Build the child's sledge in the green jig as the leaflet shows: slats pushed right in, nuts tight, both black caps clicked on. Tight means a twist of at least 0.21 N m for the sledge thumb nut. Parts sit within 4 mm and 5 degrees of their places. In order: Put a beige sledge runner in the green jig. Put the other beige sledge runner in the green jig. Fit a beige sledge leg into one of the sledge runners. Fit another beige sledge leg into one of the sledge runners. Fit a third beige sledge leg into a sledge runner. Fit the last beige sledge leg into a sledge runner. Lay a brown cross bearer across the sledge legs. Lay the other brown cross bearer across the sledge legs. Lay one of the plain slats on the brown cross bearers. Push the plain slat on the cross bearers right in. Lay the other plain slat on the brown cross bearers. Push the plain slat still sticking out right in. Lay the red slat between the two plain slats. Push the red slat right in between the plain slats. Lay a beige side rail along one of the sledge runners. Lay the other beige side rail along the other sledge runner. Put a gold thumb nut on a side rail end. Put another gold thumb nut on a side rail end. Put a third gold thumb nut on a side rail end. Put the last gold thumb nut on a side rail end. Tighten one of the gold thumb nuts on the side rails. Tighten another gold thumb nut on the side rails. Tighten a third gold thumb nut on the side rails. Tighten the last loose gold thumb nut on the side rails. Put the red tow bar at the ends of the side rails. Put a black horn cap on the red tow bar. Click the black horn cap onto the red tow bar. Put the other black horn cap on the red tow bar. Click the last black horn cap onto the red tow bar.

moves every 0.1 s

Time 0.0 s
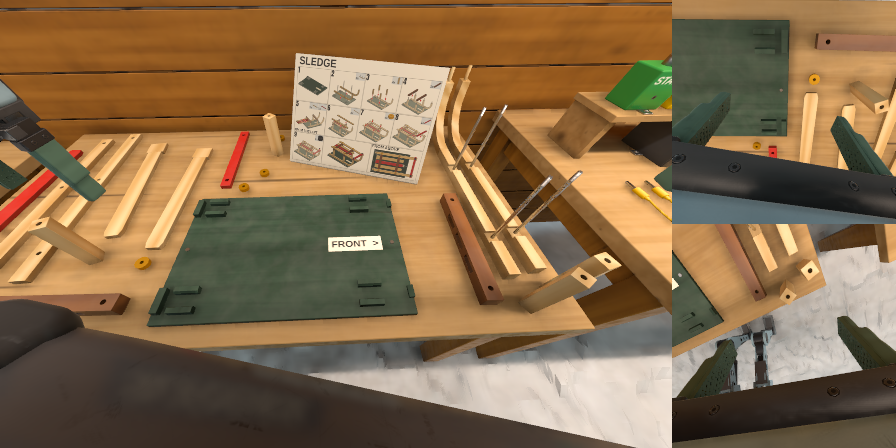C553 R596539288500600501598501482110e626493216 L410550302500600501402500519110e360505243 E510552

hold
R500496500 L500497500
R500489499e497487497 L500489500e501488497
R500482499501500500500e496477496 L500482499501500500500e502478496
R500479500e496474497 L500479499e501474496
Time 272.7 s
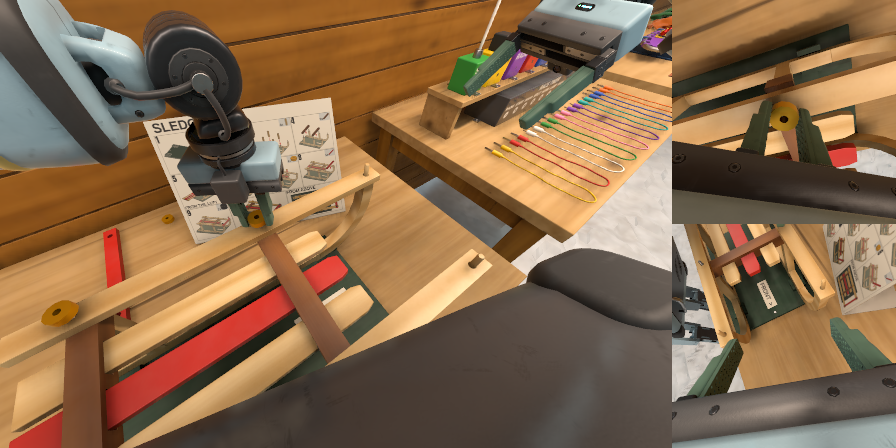C553 R555537330433570476466500594095e631528284 L467573307500600499600500506027e404514263 E480552

hold
hold
hold
hold
hold
L498487500500500500512
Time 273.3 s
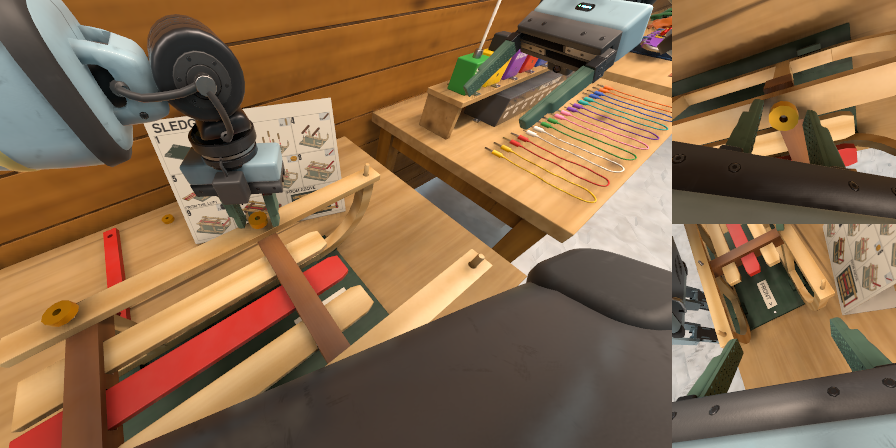C553 R555537330433570476466500594095e631528284 L468573307500600498600500506045e404515264 E480552

L493476499
L477482494500501500500
L460495490500502500500
L452502488500502500500e464502473
L450504488500503500500
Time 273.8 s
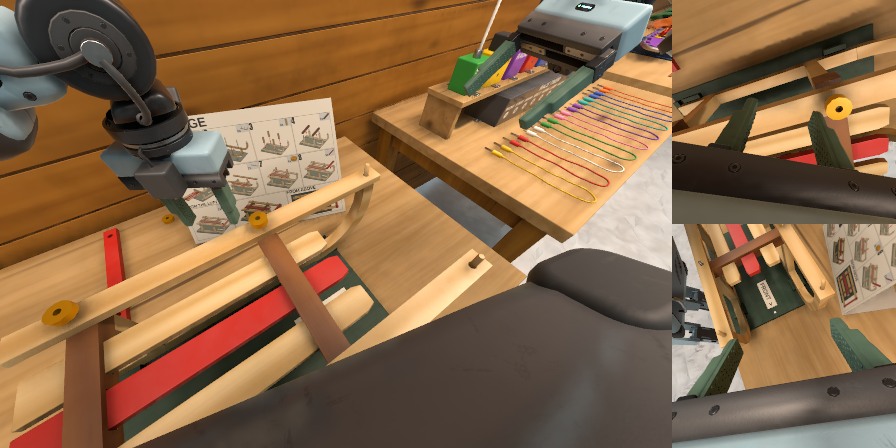C553 R555537330433570476466500594095e631528284 L450567303500600499600500504056e393513255 E480552

L451503488500503500500
L450504488500502500500
L450504488500502500500
L450504488500503501500
L451503488500503501500e478506467
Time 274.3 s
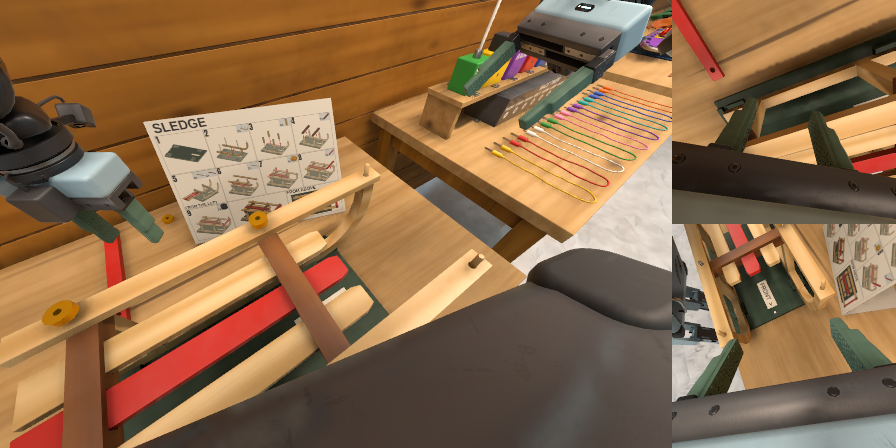C553 R555537330433570476466500594095e631528284 L422569296500600500600500498056e376518237 E480552

L450503488500503500500
L450503488500503500500
L450504488500502500500
L450504488500502501500
L450504488500503501500
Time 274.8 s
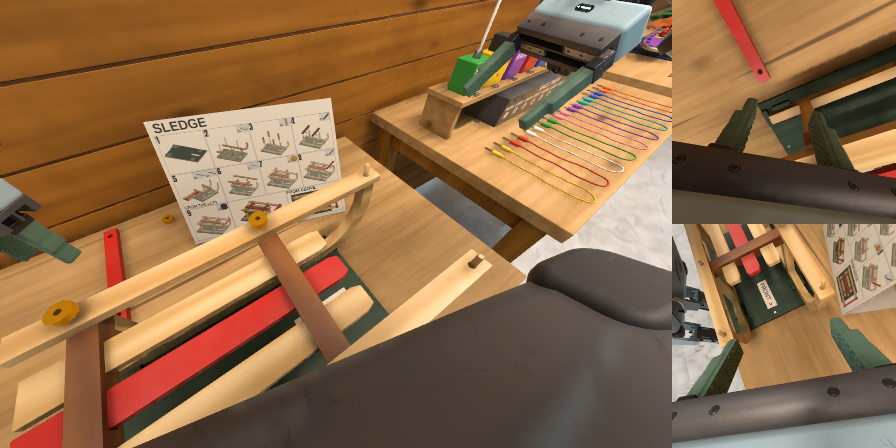C553 R555537330433570476466500594095e631528284 L396571290500600500600500494056e366524220 E480552

L451504488500503500500e492506474
L450503488500502500500
L450503488501502501500
L450504488501503501500
L451504488500503500500
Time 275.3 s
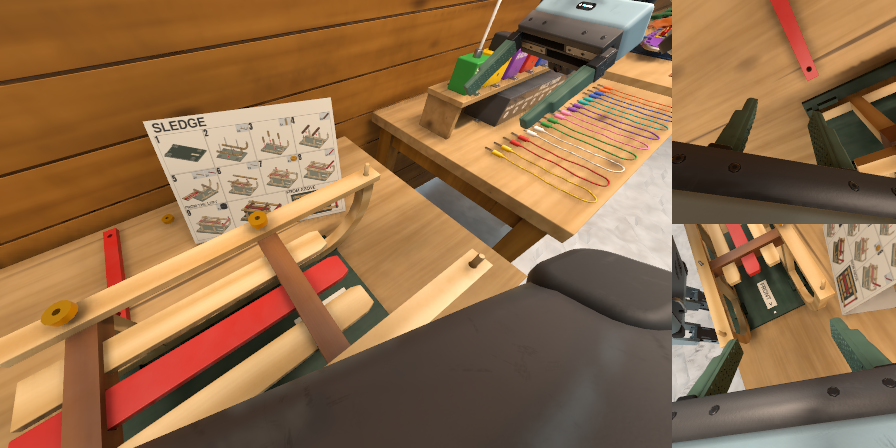C553 R555537330433570476466500594095e631528284 L368573283500600501599500489056e362528207 E480552

L451503488500503500500
L450503488e499501490
L451504488500502500500
L453503489500503501500
L457504490500503501500
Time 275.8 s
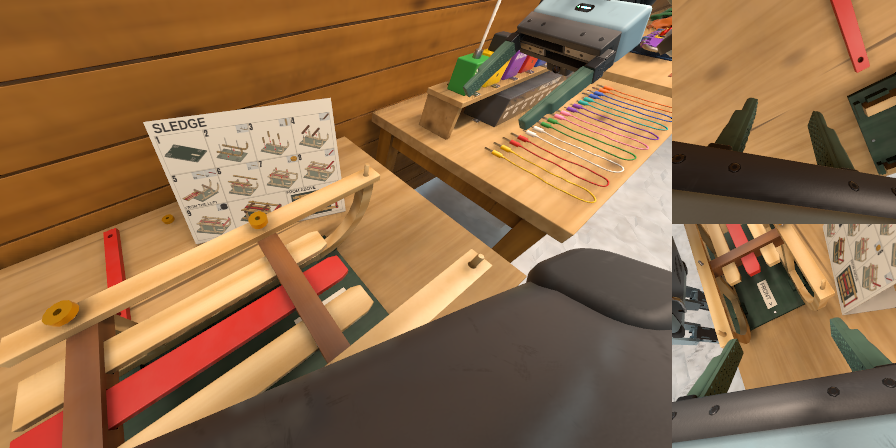C553 R555537330433570476466500594095e631528284 L338575276500600501599500483056e362530203 E480552

L468502493
L481501496
L491500498500501501500
hold
hold
hold
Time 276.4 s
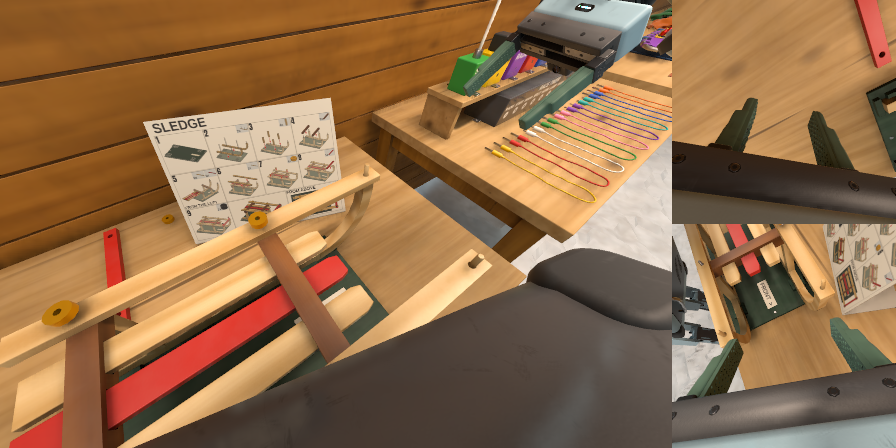C553 R555537330433570476466500594095e631528284 L331575274499600501598501482056e362531204 E480552

B499499499
B494493495
L501500500 B488486490
B482478485
B478473482
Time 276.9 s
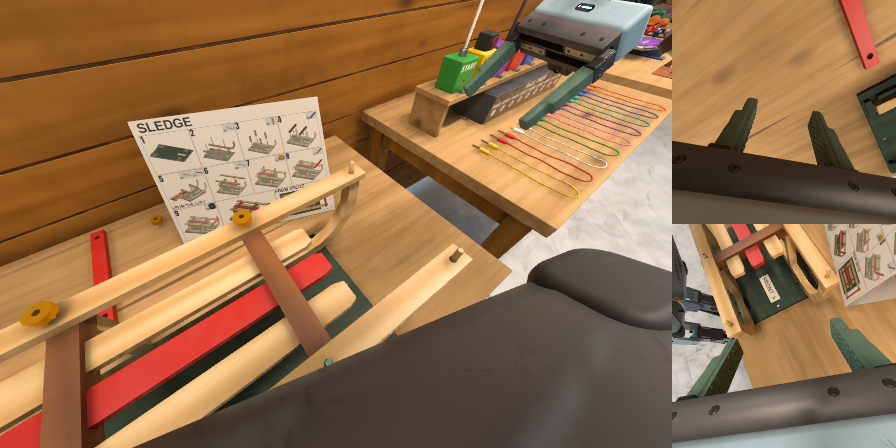C553 R555537330433570476466500594095e631528284 L331576275499600501598501481056e362531204 E480552

B475470480
B474469479
B475470479
B477473481
B481478484
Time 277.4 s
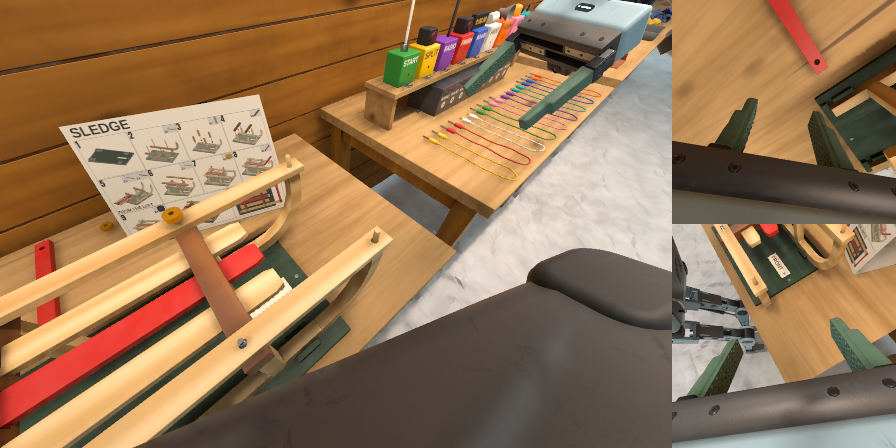C553 R555537330432570476466500594095e633528282 L331575275499600501598501482056e363531205 E480552

B486484488
B493491494
B501497497
B514499493
B530498484
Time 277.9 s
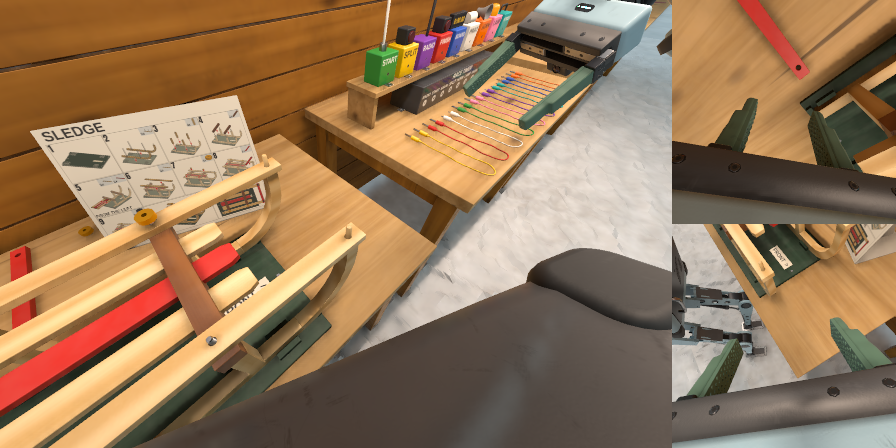C553 R555537330433570477466499594095e631529285 L331575275499600501598501482056e362531205 E480552

B543495477
B550493473
B552492472
B548493474
B538495479
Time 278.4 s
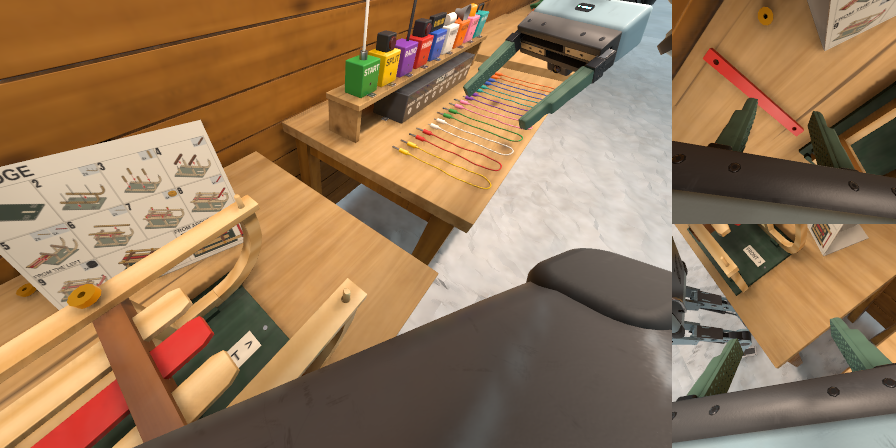C553 R555537330433570476466500594095e631528283 L331576274499600501598501482056e362531204 E480552

B524497486
hold
hold
hold
hold
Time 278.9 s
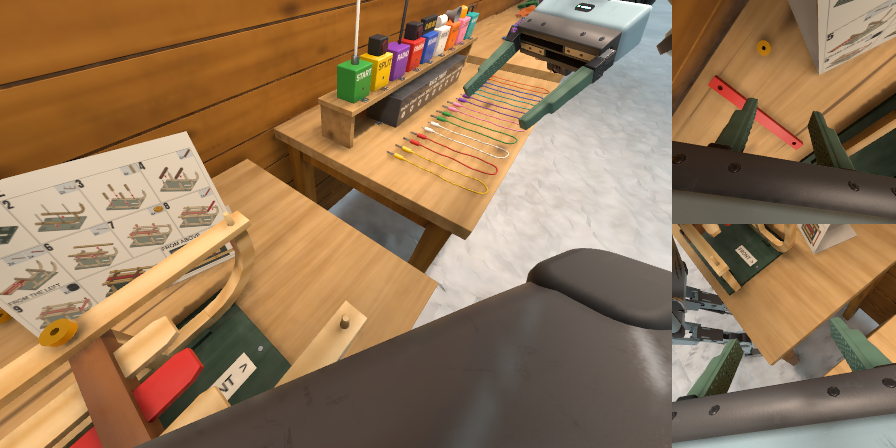C553 R555537330433570476466499594095e631528285 L331575275499600501598501482056e362531205 E480552

hold
hold
hold
L499500500
L493500507
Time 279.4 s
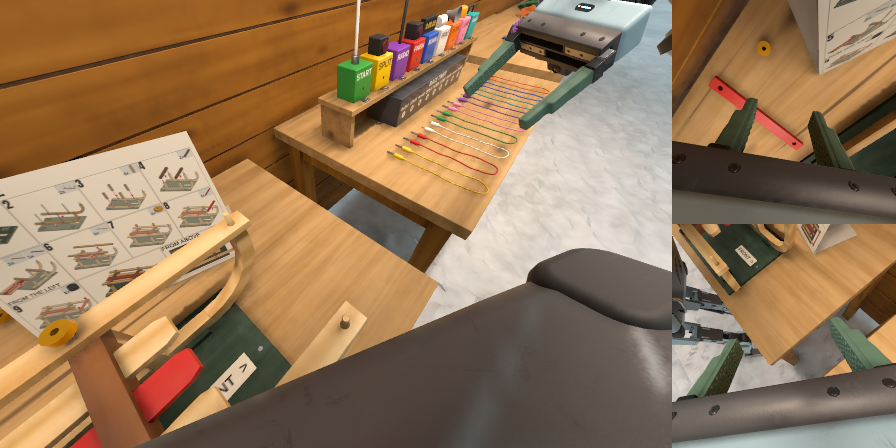C553 R555537330433570476466500594095e631528284 L330576275499600501598501482056e362531204 E480552

L486502514
L481510517
L480520517
L486532512
L493542507
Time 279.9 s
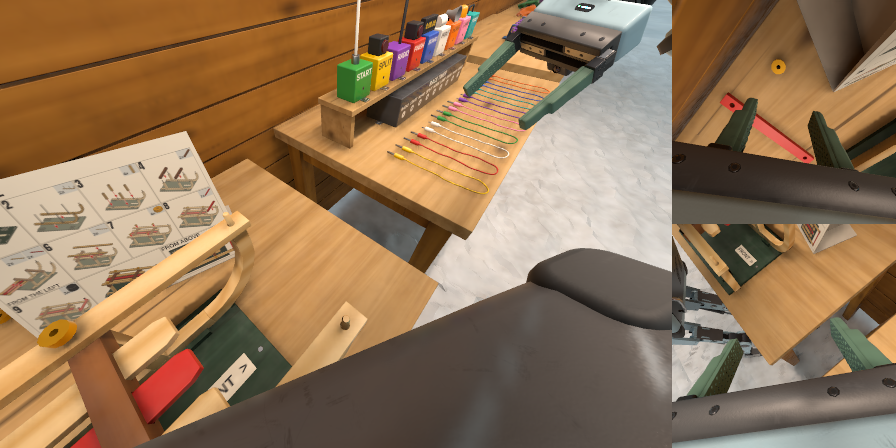C553 R555537330433570476466500594095e631528284 L322584282499600500598501482056e364533217 E480552

L495547504
L496547504
L496544504501500500500
L496539504
L497528502
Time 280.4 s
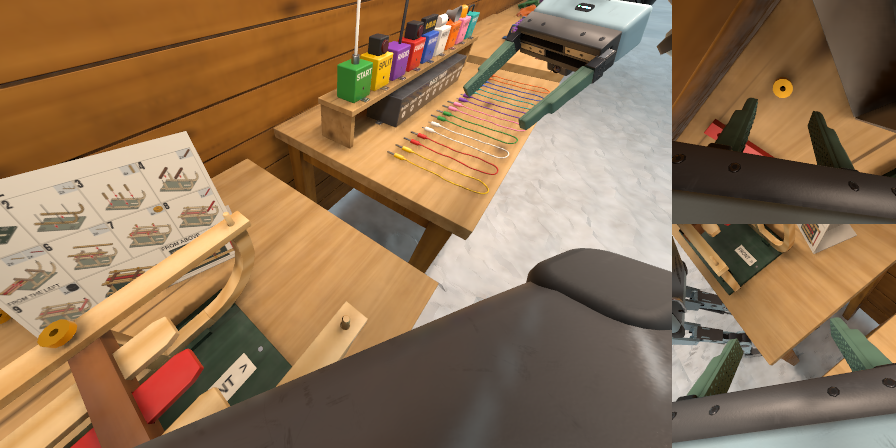C553 R555537330433570476466500594095e631528284 L320609285500600501598501482056e365544223 E480552

L499517501
L499508500
hold
L500500500
hold
L500501500
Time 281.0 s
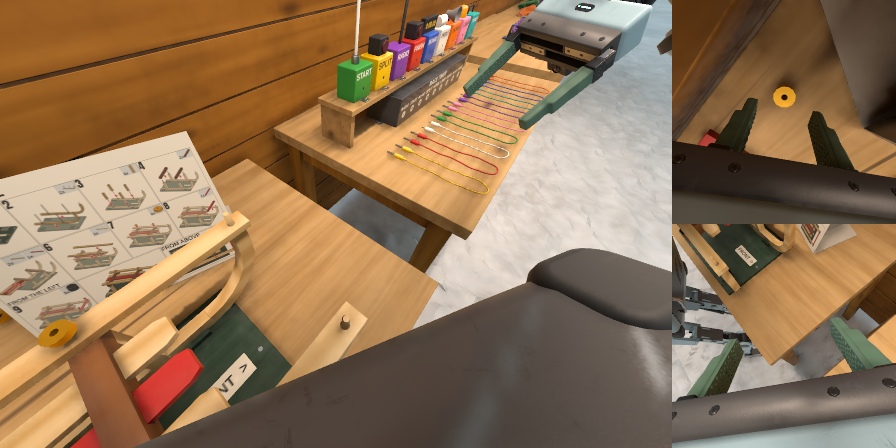C553 R555537330433570476466500594095e631528284 L319613285499600501598501481056e366546224 E480552

L500510500
L501520500
L500522501
L500520501
L500519500500501500500
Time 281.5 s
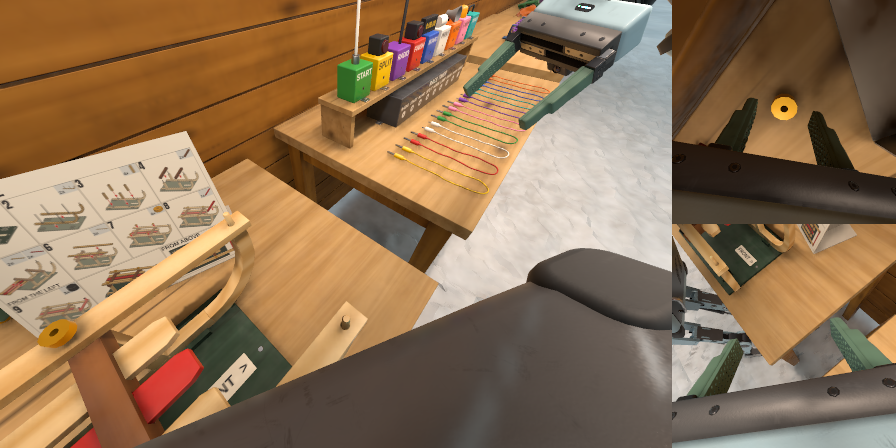C553 R555537330433570476466500594095e631528284 L319622285499600501598501481056e367550227 E480552

L500517500
L500510500500500500500
hold
hold
L500500500500500500460
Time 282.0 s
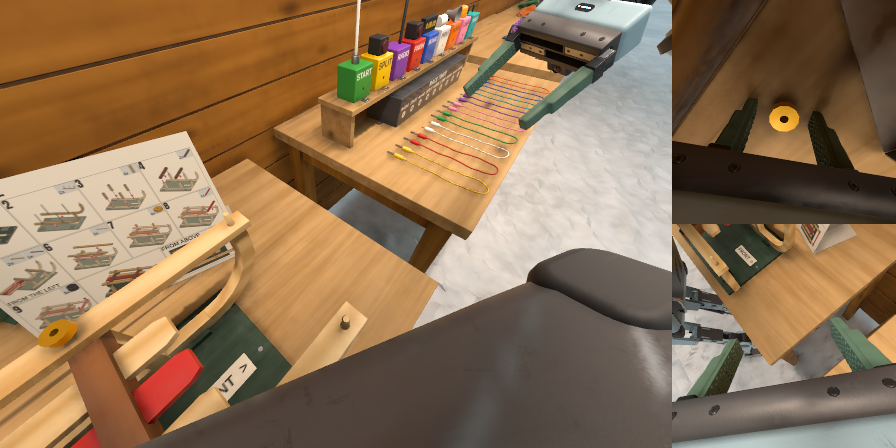C553 R555537330433570476466500594095e631528284 L319627285499600501598501481056e368553228 E480552

L500500500500500500460
L500500500500500500460
L500500500500500500464
hold
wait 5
L501500500
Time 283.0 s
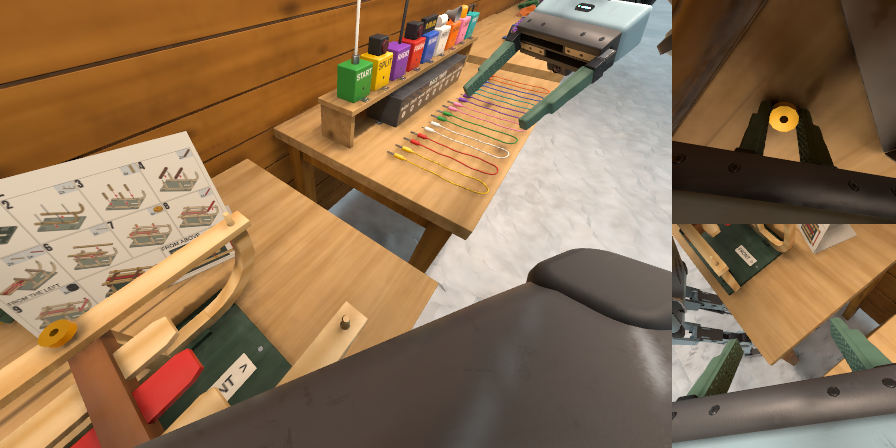C553 R555537330433570476466500594095e631528284 L319627285499600501598501481029e368553228 E480552

hold
hold
hold
L500492500
L500482500
L500468500
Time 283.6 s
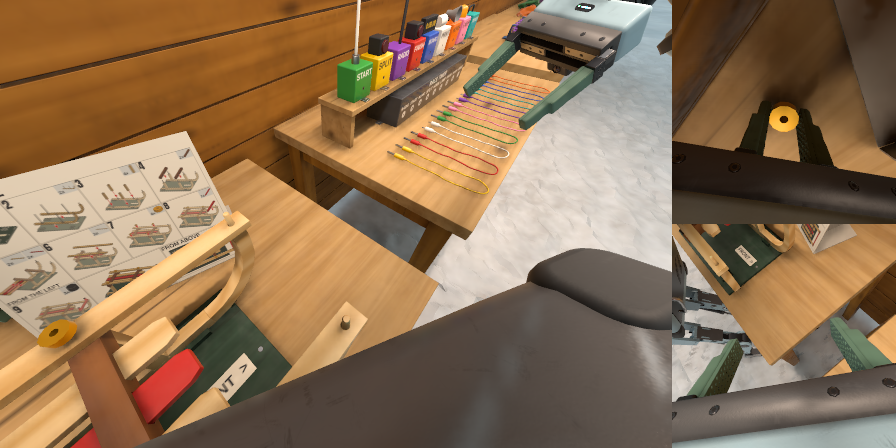C553 R555537330433570476466500594095e631528284 L320625285499600501598501481029e367551227 E480552

L500455500e494475491
L500448500
L500446500
L500446500
L500446501
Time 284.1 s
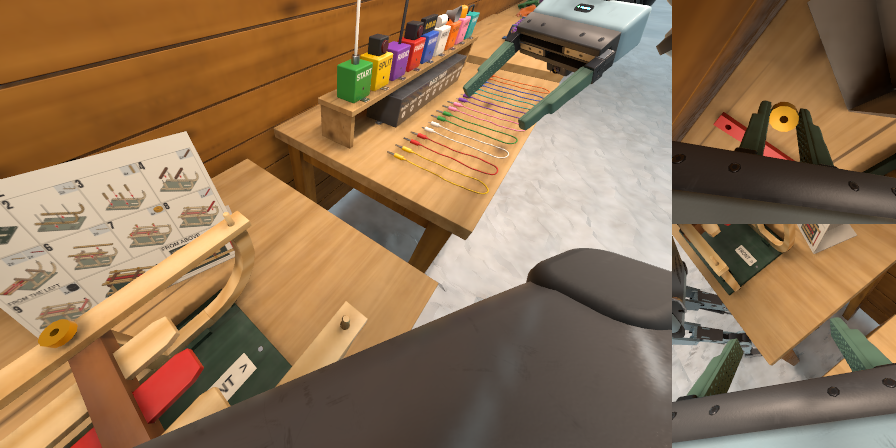C553 R555537330433570476466500594095e631528284 L320596285499600501598501481029e365538222 E480552

L500446500
L502447500
L508453501
L515462501
L525472500
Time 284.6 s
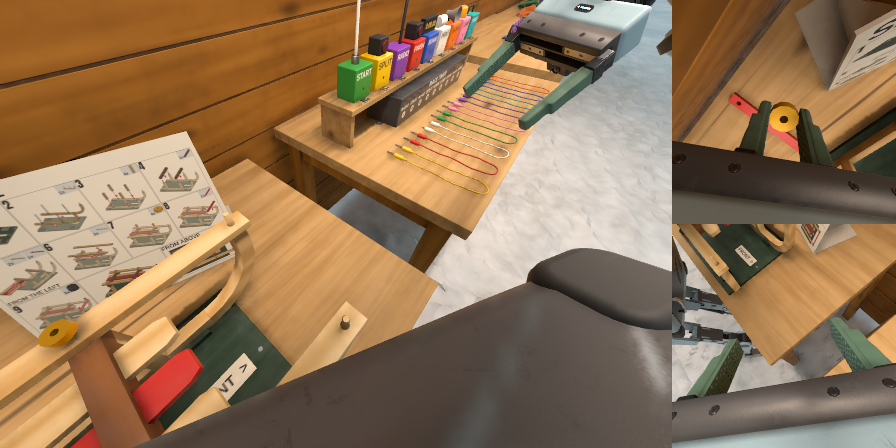C553 R555537330433570476466500594095e631528284 L322571285500600501598501481029e366527222 E480552

L535481500e496490479
L544490500
L551497500
L554500501
L556501501
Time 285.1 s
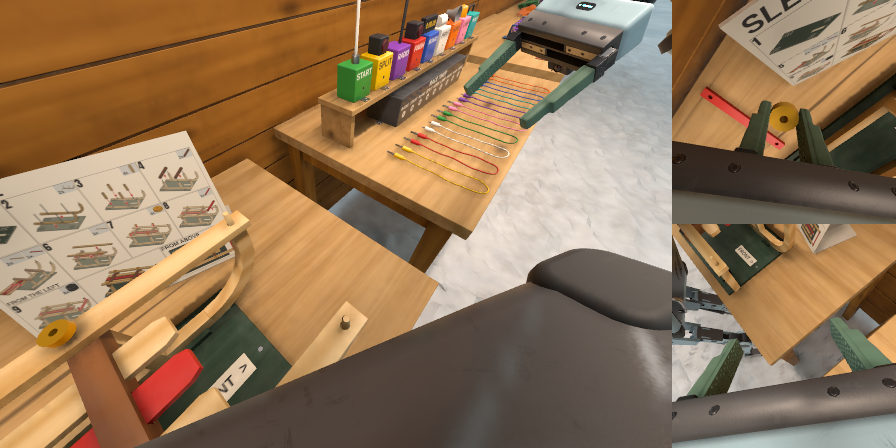C553 R555537330433570476466500594095e631528284 L348563285499600501598501481029e364525211 E480552

L556501501
L555501501
L555500501e501496502
L556500501e502494505
L556501501e503494509
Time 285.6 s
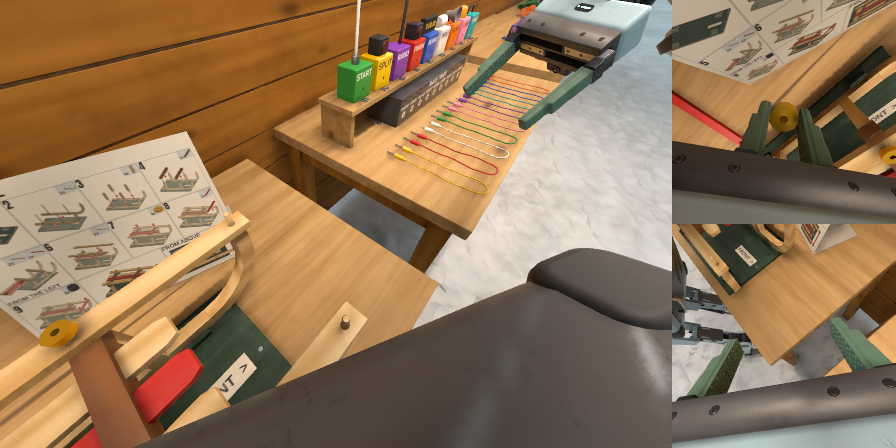C553 R555537330433570476466500594095e631528284 L375564286499600502598501481029e364524211 E480552

L555502501e505493515
L555500501e506491517
L555500500
L555500500
L555500501
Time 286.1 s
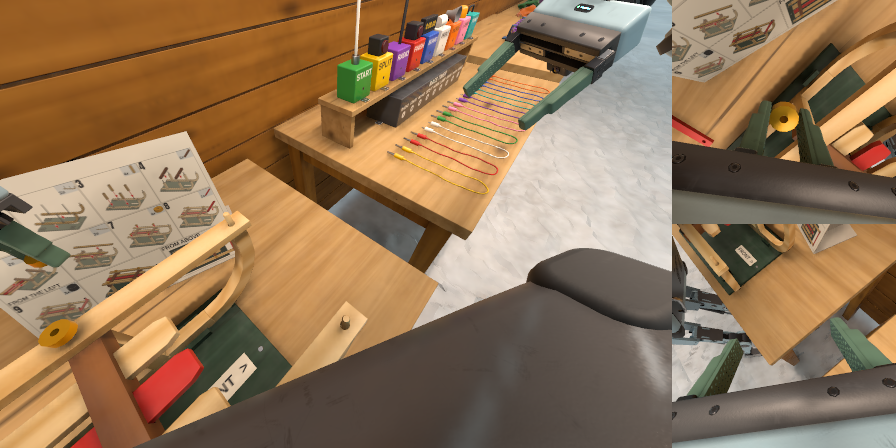C553 R555537330433570476466500594095e631528284 L406564286499600501598501481029e368520221 E480552

L554500501e515487528
L554500500
L554499501
L555500501
L554500501e527487533
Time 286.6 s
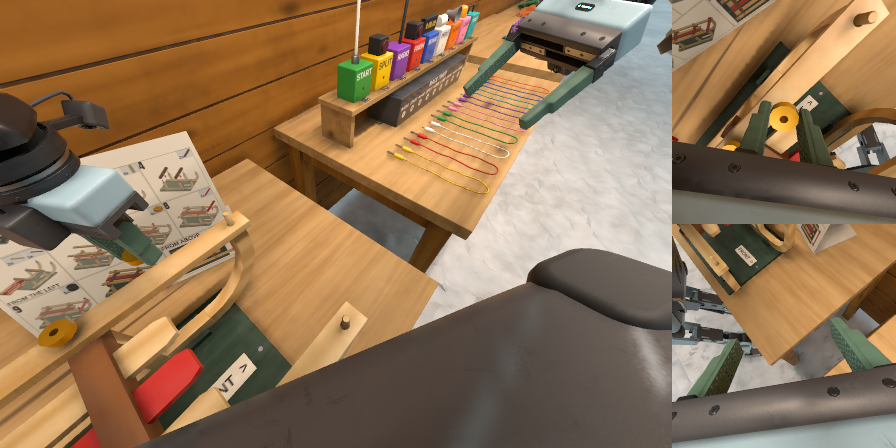C553 R555537330433570476466500594095e631528284 L439564286500600501598500481029e378513238 E480552

L554500500e531486532
L554500500e535487532
L554500501e537489531
L555499501e540490529
L554499501e542492527
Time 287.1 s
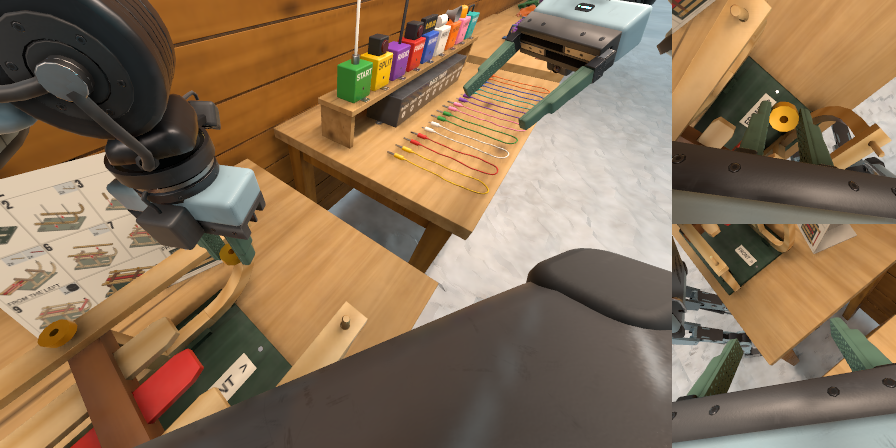C553 R555537330433570476466500594095e631528284 L466564286500600501598500481029e399506256 E480552

L552499501e541493523
L547500500e540494519
L535500500
L522500500
L510500500
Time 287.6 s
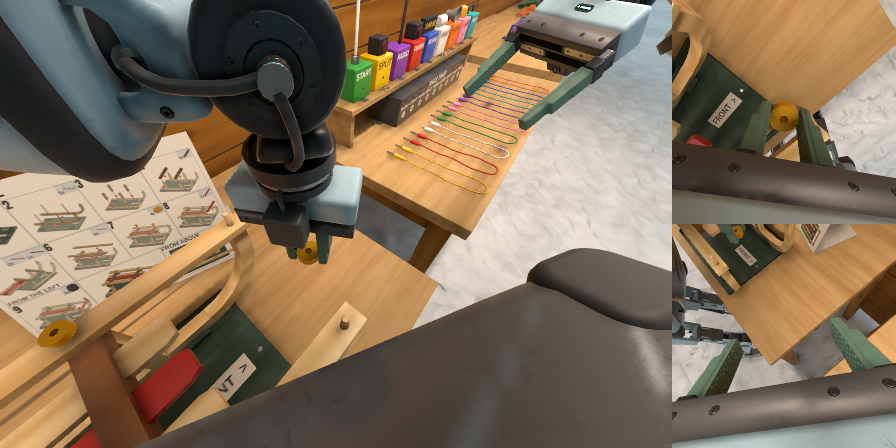C553 R555537330433570476466500594095e631528284 L492564286500600501598500481029e417503265 E480552

hold
hold
hold
B499500501
B495501508
B488504520
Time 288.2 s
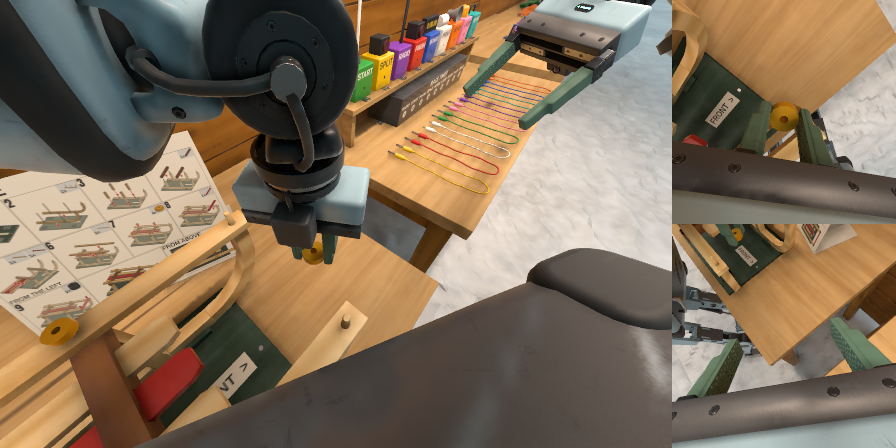C553 R555537330433570476466500594095e630528284 L492564286501600501598500481029e418503264 E480552

B480506535
B473508548
B466509558
B462510566
B459510571
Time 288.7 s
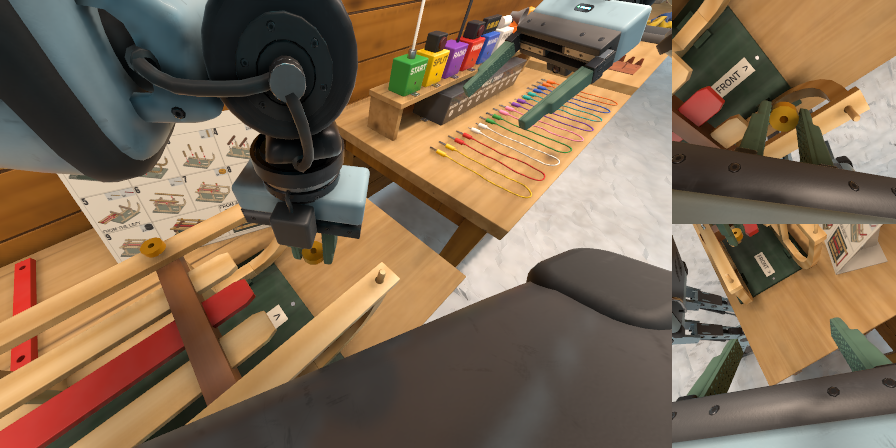C553 R555537330433570476466500594095e629528285 L492564286501600501598499481029e416503260 E480552

B459511571
B460511569
B463510565
B468508556
B474507546
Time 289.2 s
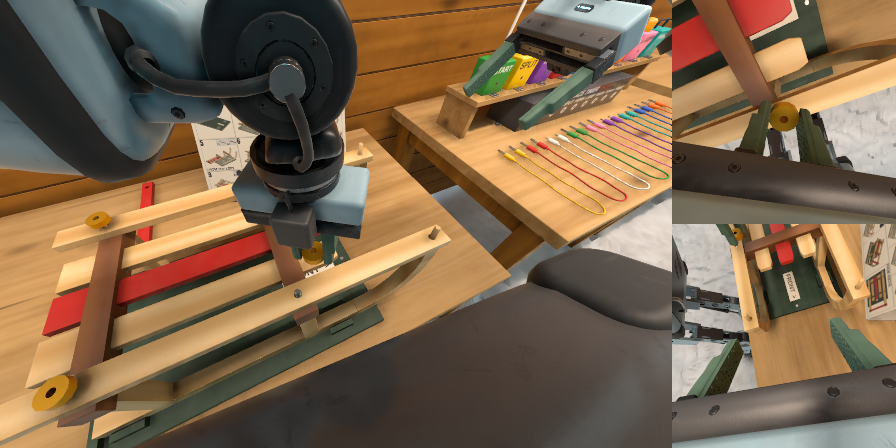C553 R555537330433570476466500594095e631528284 L492564286501600501598499481029e418504265 E480552

B481505533
B489503519
hold
hold
L501511503 B500500500
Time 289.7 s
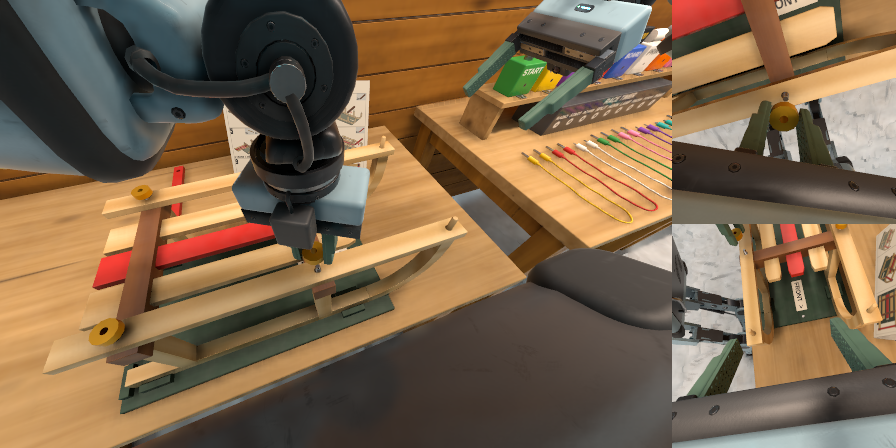C553 R555537330433570476466500594095e631528284 L492564286501600501598500481029e418504265 E480552

L502520503
L502518501
L501513501
L500510501
L500507500
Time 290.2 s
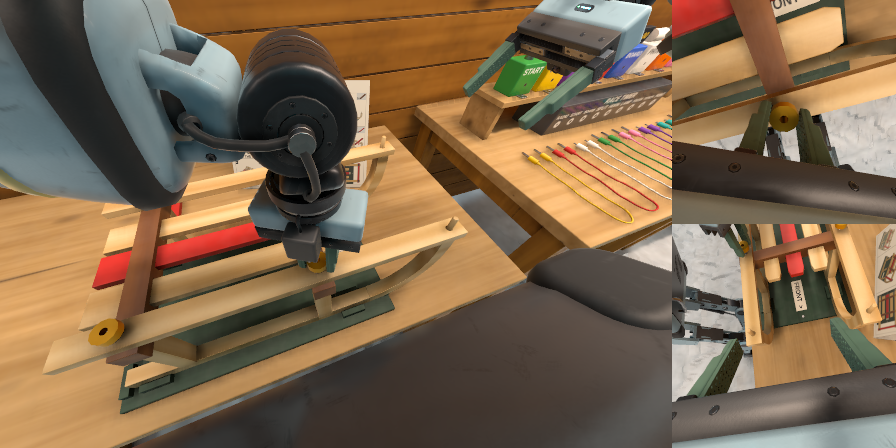C553 R555537330433570476466500594095e631528284 L493572287500600501598500481029e419507267 E480552

hold
hold
L500500500
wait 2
L500501501505500499500
L500501501510501498500
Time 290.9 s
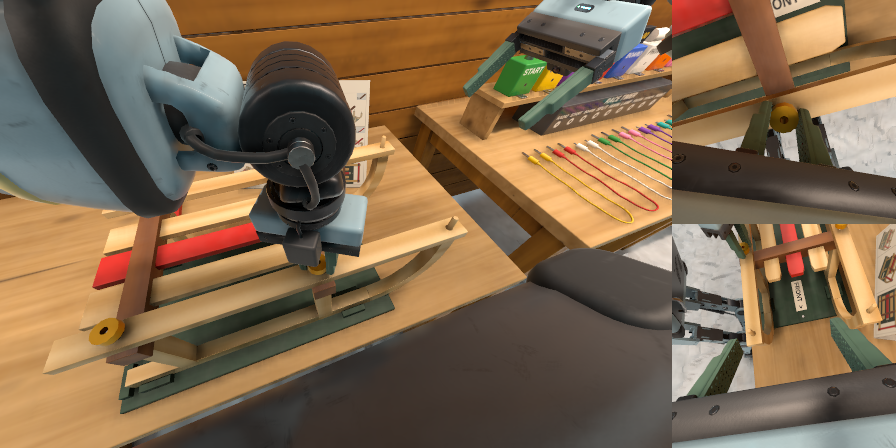C553 R555537330433570476466500594095e631528284 L493573287501600502598500481027e418508267 E480552

L500501501512500498500
L500500502512500498516
L500500501508500499500
hold
hold
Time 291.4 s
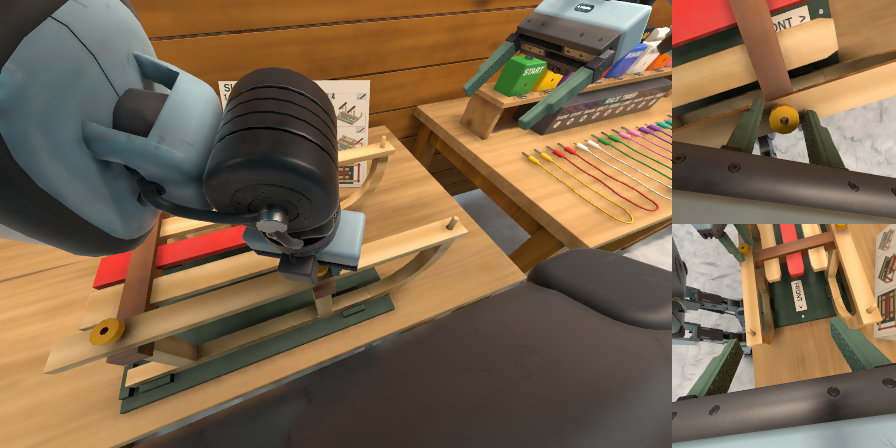C553 R555537330433570476466500594095e631528284 L493574287504598520598500480044e416505265 E480552

hold
hold
R496502499500493499460 L497492508
R491504499501485498460 L492484516500499500504
R484507499503472496460 L480483518499494500500
R479509500504461494472 L467486514498487500500
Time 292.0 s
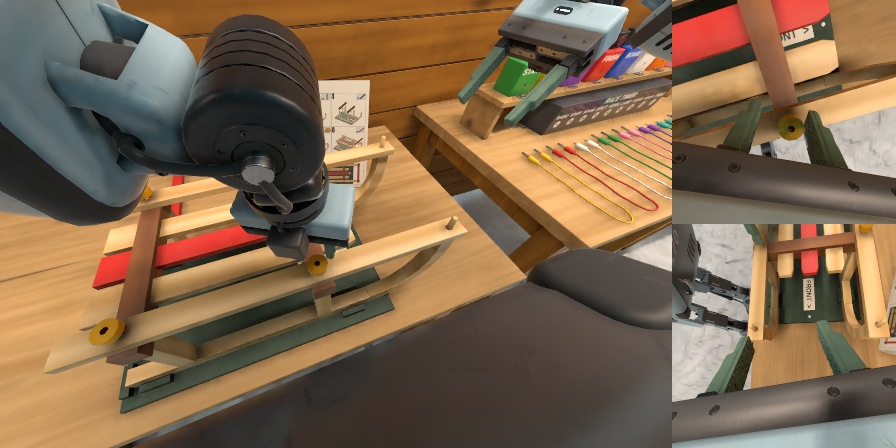C553 R553539330439572467451499587069e624525291 L490569292504598520598500482048e413504263 E480552

R476510501505455494500 L456492508497481500500e473495483
R475511501507452495500 L450498503496477500500e469497480
R476511502508452497500e446484529 L450500499496476500500e469500479
R478511504507454499500e448473518 L453500498497476500500
R478510505508454500500e449466510 L455500494497476499500
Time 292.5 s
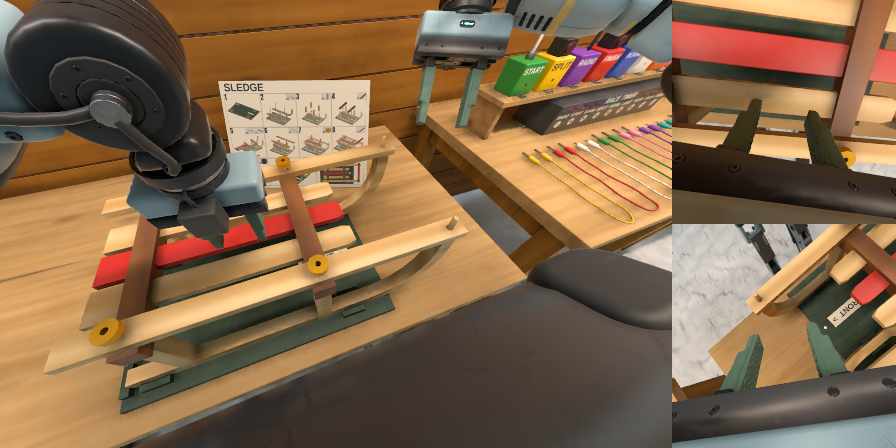C553 R538545331493582443400499510048e596514309 L463566294497599513597499526048e397503252 E480552

R476510507509453501500e451472506 L457500488496476499500
R474511508508451503500e456485506 L460500480496476499500
R473512509507451505500e462491504 L464500472497475498500
R471511510506451506500e467489500 L469500465497475498500e471507465
R471510509506451507500e474493500 L473500459497475498500e470515465
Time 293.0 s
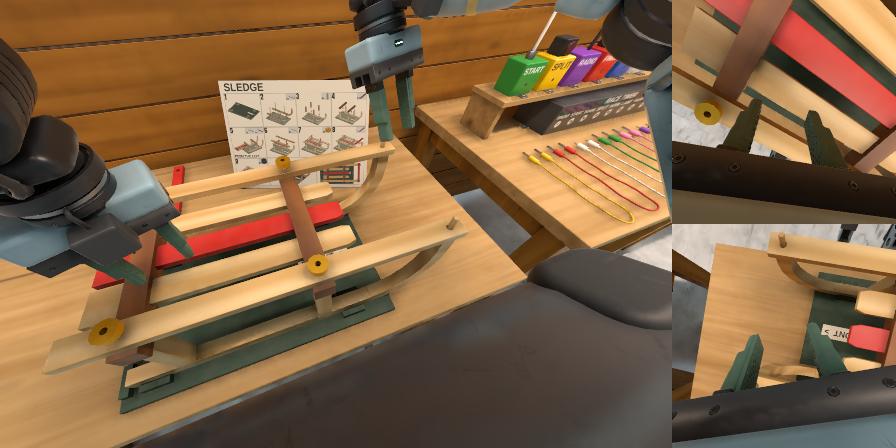C553 R524552336530591470433498426048e572504311 L442566282497600505574499568048e380505235 E480552

R469510509504451508500e481499501 L475501458497476498500
R468512510502451508500e485504503 L477505460497478497500e475521462
R467511510501451509500e489506503 L485514474498485498500e481523476
R466511508500451509500e492508504 L493524489499493500500
R466511508498451509500e494509504 L499519498
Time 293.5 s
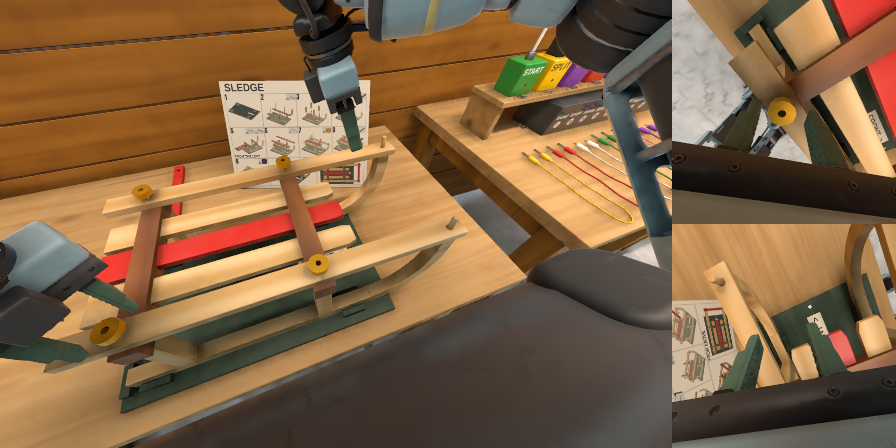C553 R506558341526596505521499402048e564506313 L432572266500600501547499588048e369515220 E480552

R466511507496451508500e493511505 L501507500
R466511505495451507500e491514506
R465510505494451506500e488514505
R466510504492450505500
R467510504492451503500
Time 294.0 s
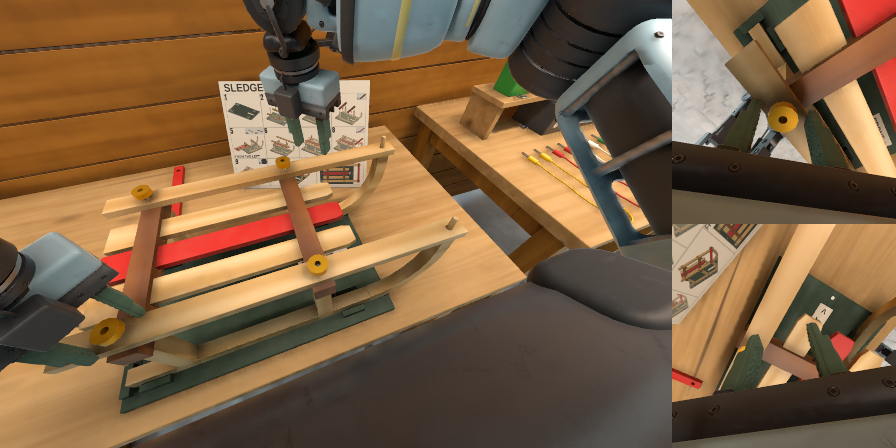C553 R486563344504600509592500460048e557514316 L432574265500600501547499588048e369516221 E480552

R468512503492452502500
R469513502492454501500
R479519501495468500500
R491526501498484500500
R498520500
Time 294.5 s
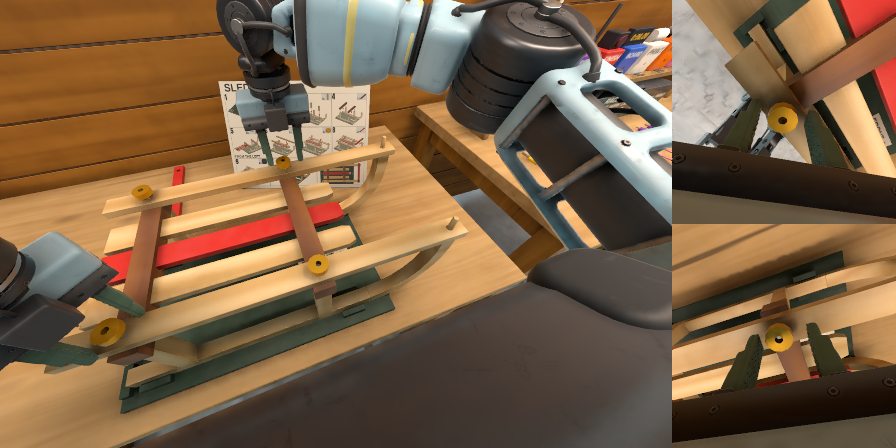C553 R474571345499600499597501524048e545523317 L432574265500600501548499588048e369516221 E480552

R500508500500499500500
hold
hold
hold
R498498499 L499500500
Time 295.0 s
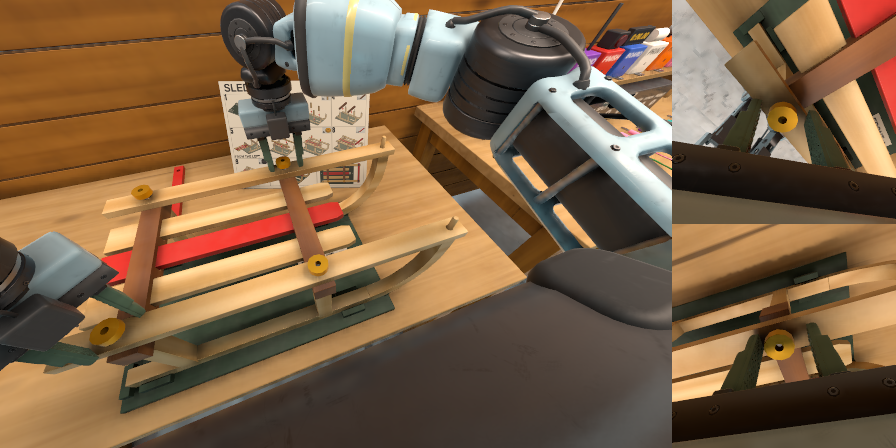C553 R473575345499600499596501527048e545524317 L432574265500600501548499588048e369516221 E480552

R496497498500500500460 L499500499500500500460
R497498499500500500460 L499500499500500500460
R499500500500500500460 L500500500500500500460
R500500500500500500470 L500500501500500500470
R500500500500504500500 L500500500500504500500
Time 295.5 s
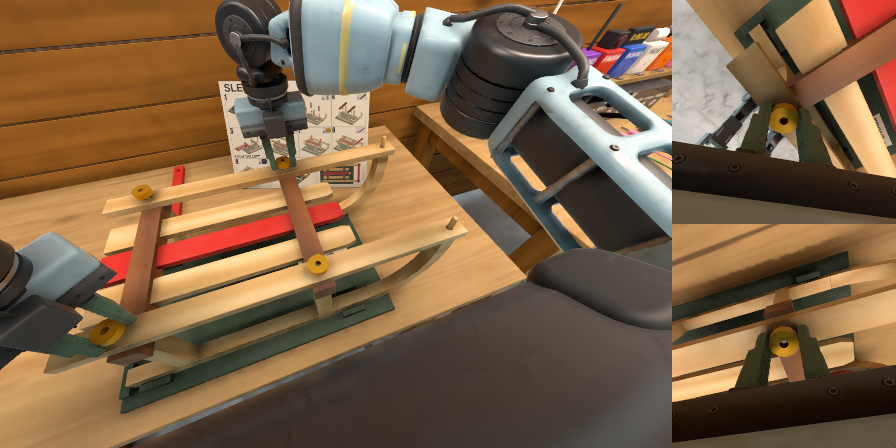C553 R472574345499600499596501527029e544524317 L431574265500600501548499588027e368516220 E480552

R500500500500522500500 L500500500500521500500
R500500500500540500500e499495499 L500500500500540500500
R500500500500548500500 L500500500500549500500
R500500500500550500500 L500500500500550500500
R500500500500551500500 L500500500500551499500e500505501
